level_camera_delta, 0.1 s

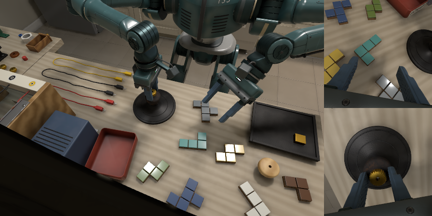R -58 473 394, 1 100 -1, -35 -1 -94, 36. L 131 447 302, -59 74 -32, -48 0 88, 68. Base. Camera 555, -4 82 57, 100 5 0

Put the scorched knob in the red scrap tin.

R500500500500500500500 L500500500 B500500500
